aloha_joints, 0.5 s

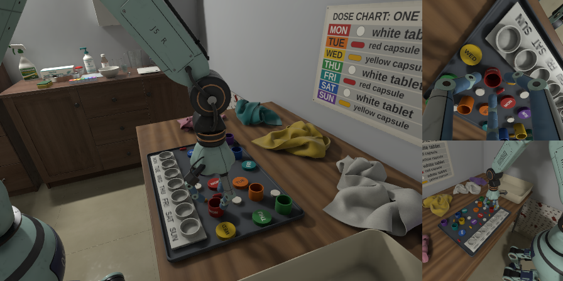R joints 21 21 115 7 34 -116, 385 -153 839, 0 0 -100, 0 100 0, 47, tips 0 -32 147, 27 16 147, -28 16 147. Torso joints 209. Camera 157 -511 1220, 47 74 -48, 83 -56 -6
[0.361, 0.368, 2.012, 0.116, 0.598, -2.022, 0.33, 0.000, -0.032, 0.147, 0.027, 0.016, 0.147, -0.028, 0.016, 0.147, 0.209]

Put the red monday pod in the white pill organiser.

[0.358, 0.415, 2.016, 0.125, 0.546, -2.030, 0.34, 0.000, -0.032, 0.147, 0.027, 0.016, 0.147, -0.028, 0.016, 0.147, 0.209]
